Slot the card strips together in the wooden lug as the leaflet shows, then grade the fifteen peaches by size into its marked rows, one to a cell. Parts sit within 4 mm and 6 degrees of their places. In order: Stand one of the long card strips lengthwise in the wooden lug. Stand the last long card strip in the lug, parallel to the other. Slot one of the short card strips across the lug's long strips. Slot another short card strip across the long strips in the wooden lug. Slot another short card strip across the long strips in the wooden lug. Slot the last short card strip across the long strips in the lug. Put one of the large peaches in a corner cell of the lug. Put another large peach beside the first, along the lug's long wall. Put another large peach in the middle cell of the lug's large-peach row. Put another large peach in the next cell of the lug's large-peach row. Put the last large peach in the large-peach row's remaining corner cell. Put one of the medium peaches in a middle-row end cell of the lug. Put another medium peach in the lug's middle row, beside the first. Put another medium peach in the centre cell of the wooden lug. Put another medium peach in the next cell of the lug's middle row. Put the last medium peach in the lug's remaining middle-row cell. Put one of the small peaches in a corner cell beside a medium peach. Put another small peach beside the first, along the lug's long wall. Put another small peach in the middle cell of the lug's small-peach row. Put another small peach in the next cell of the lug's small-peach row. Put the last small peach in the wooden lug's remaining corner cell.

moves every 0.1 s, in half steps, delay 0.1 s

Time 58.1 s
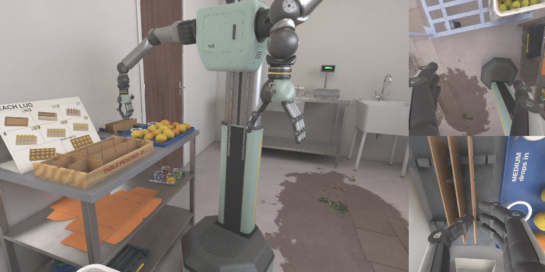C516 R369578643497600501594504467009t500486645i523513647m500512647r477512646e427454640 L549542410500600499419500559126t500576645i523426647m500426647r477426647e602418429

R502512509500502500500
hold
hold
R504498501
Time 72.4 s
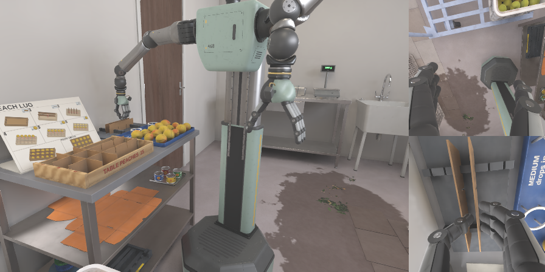C516 R361582647497600501594504465009t500486645i523513647m500513647r477513647e419459633 L549542410500600499419500559126t500576645i523426647m500426647r477426647e602418429

R500526500e476504473
R502524501e479500472
R506520502
R504510501
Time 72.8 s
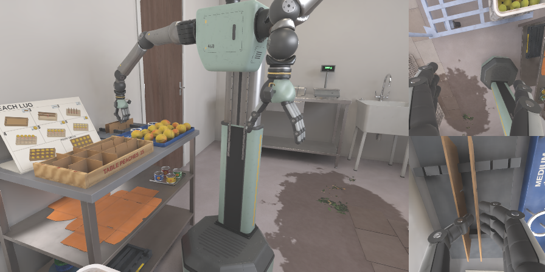C516 R360588647497600501594503466009t500486645i523513647m500513647r477513647e414460628 L549542410500600499419500559126t500576645i523426647m500426647r477426647e602418429

hold
hold
Rt500501500i500498500m500498500r500497500
Rt500505500i500494500m500494500r500494500
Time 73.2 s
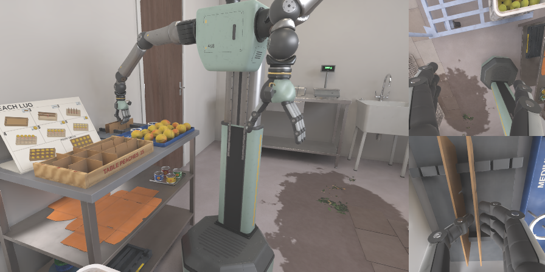C516 R361589647497600501594503465009t500486645i523512647m500512647r477513647e414460627 L549542410500600499419500559126t500576645i523426647m500426647r477426647e602418429

hold
Rt500505500i500494499m500494499r500494499
R502494501t500505500i500495499m500495499r500495499
R502480501t500506497i500497498m500496498r500496498
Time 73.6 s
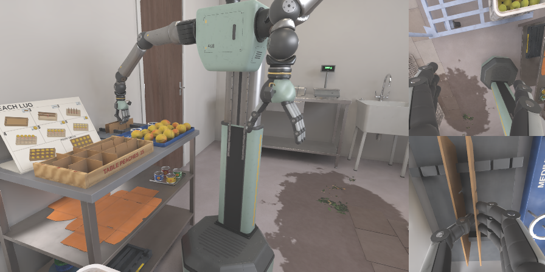C516 R360589647497600501594503466000t500489645i523507647m500507647r477507647e414460628 L549542410500600499419500559126t500576645i523426647m500426647r477426647e602418429

R502462499t500513493i500494497m500494497r500493497
R504434499t500519489i500491495m500491495r500490495
R505412495500498500500t500518490i500491496
R508414477500492500500t500517491i500490496m500490496r500490495
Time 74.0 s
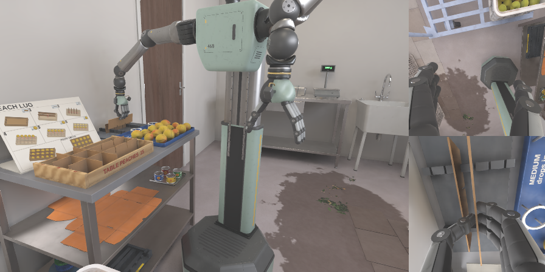C516 R361576646497600501594503466000t500491644i523506646m500507646r477507647e421454636 L549542410500600499419501559126t500576645i523426647m500426647r477426647e602418429

R513434452501484498500
R517462426501474496500r500490496
R521486404501468496500
R523498396503466497500
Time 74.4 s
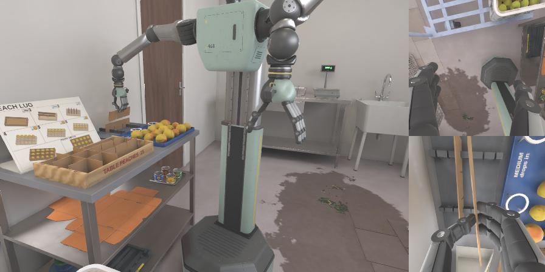C516 R364567631498600502599502484000t500491644i523506646m500506646r477507647e425448638 L549542410500600499419500559126t500576645i523426647m500426647r477426647e602418428

R524500393503466497500
R526500395503466497500
R526500393501464496500
R526500393501464496500
